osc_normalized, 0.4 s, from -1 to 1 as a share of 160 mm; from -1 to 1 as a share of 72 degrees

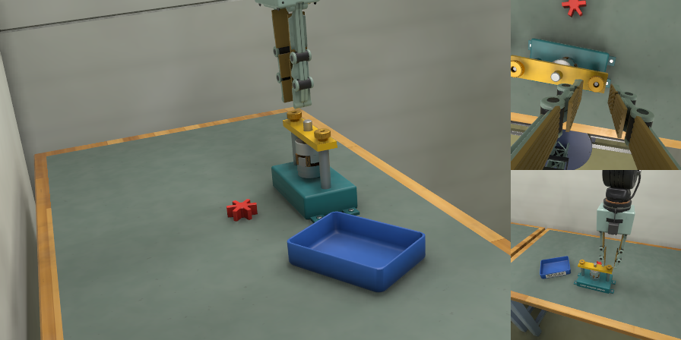R 773 -137 189, -2 0 -100, 5 -100 0, 42. Camera 1197 1045 510, -25 -90 -35, -95 30 -10

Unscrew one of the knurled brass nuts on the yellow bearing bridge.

[0.015, 0.002, -0.134, 0.003, 0.001, -0.005, 0.53]
